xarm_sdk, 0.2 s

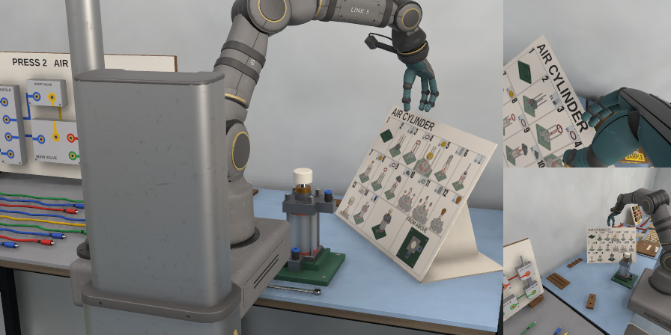R 514 -274 1101, -8 11 -99, 85 -51 -13, 42, tips 13 13 105, 17 67 105, 3 69 105. Base. Camera -1058 -487 1414, 90 34 -27, 35 -94 -2
arm.set_servo_cartesian([513.7, -273.8, 1101.3, -172.7, -2.8, 58.8])
arm.set_gripper_position(447)
arm.move_thumb(12.6, 13.1, 104.7)
arm.move_index(17.5, 67.3, 105.3)
arm.move_middle(3.4, 69.0, 105.0)
base.move(0.0, 0.0, 0.0)

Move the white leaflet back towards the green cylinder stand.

arm.set_servo_cartesian([531.1, -315.7, 1101.1, -170.9, -1.1, 47.2])
arm.set_gripper_position(479)
arm.move_thumb(12.7, 10.2, 104.4)
arm.move_index(17.5, 68.5, 105.3)
arm.move_middle(3.4, 68.0, 104.9)
base.move(-0.2, 0.1, 0.0)
